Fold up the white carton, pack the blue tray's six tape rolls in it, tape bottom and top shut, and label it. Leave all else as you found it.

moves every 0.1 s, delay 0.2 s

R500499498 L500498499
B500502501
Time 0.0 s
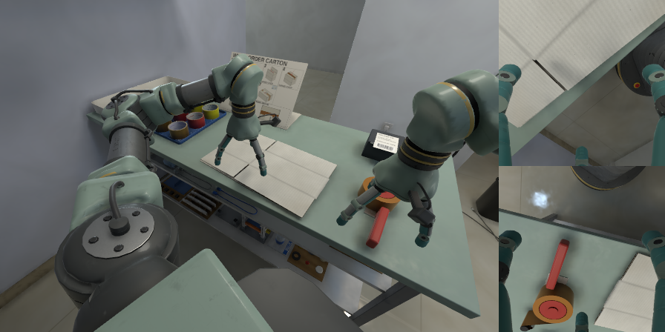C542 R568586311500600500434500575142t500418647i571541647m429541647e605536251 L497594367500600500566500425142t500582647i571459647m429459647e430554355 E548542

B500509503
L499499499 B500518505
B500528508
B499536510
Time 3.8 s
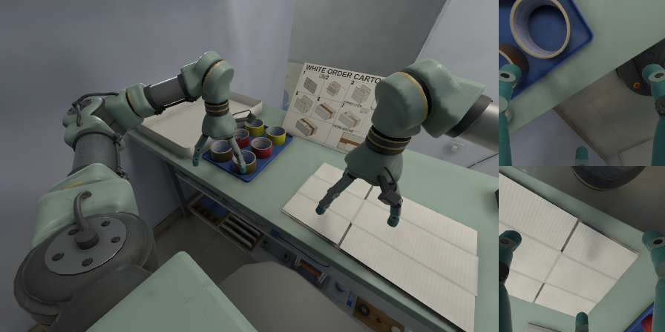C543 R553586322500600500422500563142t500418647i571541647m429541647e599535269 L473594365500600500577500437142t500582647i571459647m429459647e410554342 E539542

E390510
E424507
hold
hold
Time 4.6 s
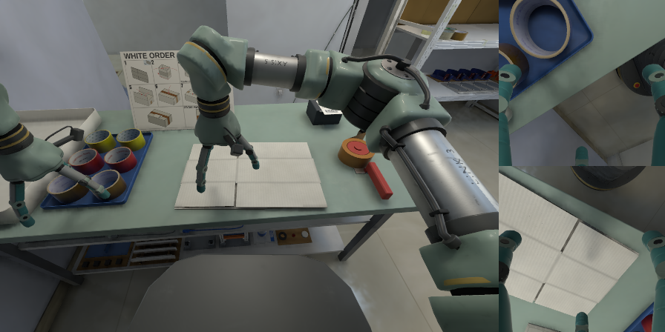C546 R484585335500600500400500501142t500418647i571541647m429541647e553534324 L394592319500600500600500499142t500582647i571459647m429459647e359552261 E500546

R504499499500498500500t500501500i499500500m501500500 L504499501t500499500i499500500m501501500
R520503501499489501500t500509500i492496500m508496500 L518503514500500496500t500491500i492505500m508505500
R539508504498478503500t500512500i490494500m510494500 L534508528500500492500t500488500i490506500m510506500
R555512506497470504500t500511500i491494500m509494500 L548511540500500488500t500489500i490506500m510505500
R563513507496466505500t500508499i491495499m509495499 L554512545500500487500t500492500i491505500m509505500
R565513506496465504500t500506500i491495500m509495500 L556512547501500487500t500494500i490506500m510506500
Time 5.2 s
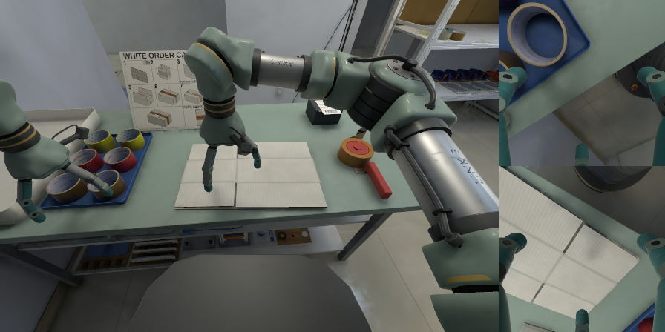C546 R491586336499600498401499487127t500428647i562536647m438536647e563536324 L401594325505600500600495499128t500572647i562464647m438464647e363555270 E500546

R565512505496465504500t500505500i492495500m508495500 L555511546501499487500t500495500i490506500m510506500
R565512504496464504500t500506500i496497500m504497500 L555510546501499486500t500495500i490505500m509506500
R566512504496464504500i500500499m500500499 L554509546501500486500t500493500i490505500m510506500
R565512506497464506500t500505501i488493500m512493500 L552508545501500487500t500492500i496502500m504502500
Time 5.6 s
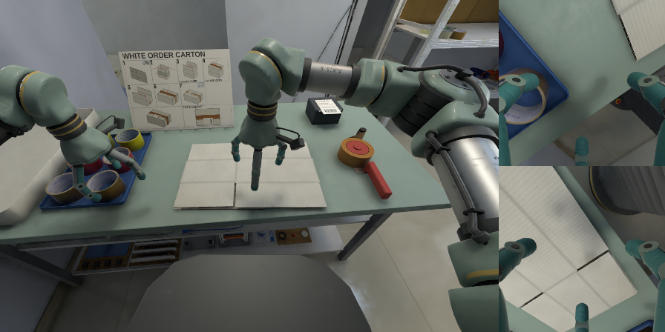C546 R508590338496600494411493455109t500435647i553531647m447531647e577537321 L416598337518598499598482499108t500564647i552470647m448470647e368560281 E500546

R564513508498465507500t500499500i499499500m501499500 L549507541501500488500t500492500i496502500m504502500e538521538
R562512508499465509500t500502500i494497500m506497500 L539504533501499491500t500492500i497502500m503502500
R561512508500465509500i504503500m496503500 L529503523500500493500t500503500i499501500m501501500
R562511507500465509500i503502500m497502500 L520501517501500495500t500494499i487508498m514508498
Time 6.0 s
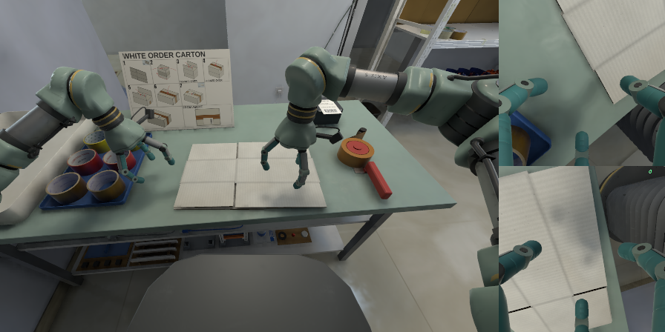C546 R528594340493599488436486424094t500441647i546526647m454526647e595538314 L433601352532595500595468500090t500556647i545474647m455474647e380566295 E500546

R562511507500465509500 L517500514501500495500t500499500i499501500m501501500
R563511507500465509500 L516500513501500496500t500496500
R560511506500467509500 L515500512500500496500t500497500
R544508504500476506500 L511500509m498498500
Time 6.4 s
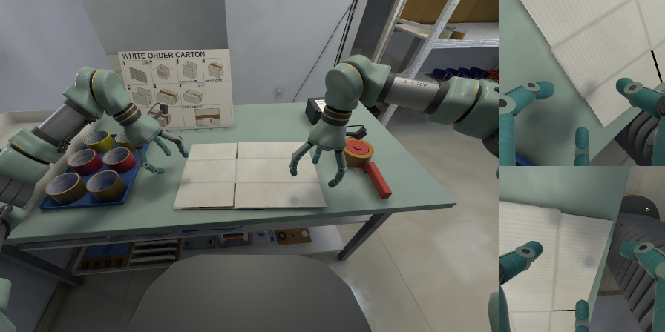C546 R550599343488598483476481405099t500442647i550529647m450529647e611540304 L442602360539592500592461500076t500551647i538478646m462479646e387570301 E500546

R525504501500486503500
hold
hold
hold
